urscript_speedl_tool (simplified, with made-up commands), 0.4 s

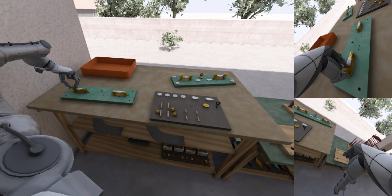R 613 228 83, 0 100 0, 49 0 87, 104, tips 9 -10 133, 25 112 135, 7 113 135, -11 113 131. L -485 417 647, 0 100 -1, -83 -1 -56, 15, tips 16 -34 134, 26 -65 135, 6 -65 135, -11 -47 60. Base. Head 29 39. Camera 483, 0 63 78, 100 0 0

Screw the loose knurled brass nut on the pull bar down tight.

right: speedl(in_tool([0.000, -0.001, 0.000, 0.00, 0.00, 0.00]), a=5)
right: rq_move(0)
right: set_thumb([0.000, 0.000, 0.000])
right: set_index([0.000, 0.000, 0.000])
right: set_middle([0.000, 0.000, 0.000])
right: set_ring([0.000, 0.000, 0.000])
left: speedl(in_tool([-0.001, 0.002, 0.000, 0.01, -0.01, -1.47]), a=5)
left: rq_move(206)
left: set_thumb([0.000, 0.002, 0.000])
left: set_index([0.001, -0.010, 0.001])
left: set_middle([0.000, -0.009, 0.001])
left: set_ring([0.000, 0.000, 0.000])
set_base([0.000, 0.000, 0.000])
set_head([0.00, 0.00])
